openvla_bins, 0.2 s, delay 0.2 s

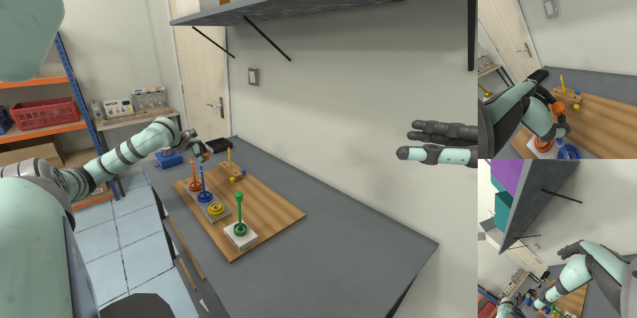R 189 -21 228, -74 -25 62, 67 -32 67, 81, tips 13 -10 103, 18 89 104, 3 90 105. L -115 0 777, 56 74 38, -2 47 -88, 8, tips 15 -24 91, 15 -51 92, 6 -37 53. Base. Camera 548, -3 -88 -48

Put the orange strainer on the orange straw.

128 128 128 128 128 128 255 128 128 128 128 128 128 128 128 128 109 123 138 127 133 129 0 128 128 128 128 128 128 128 128 128 128 128 128
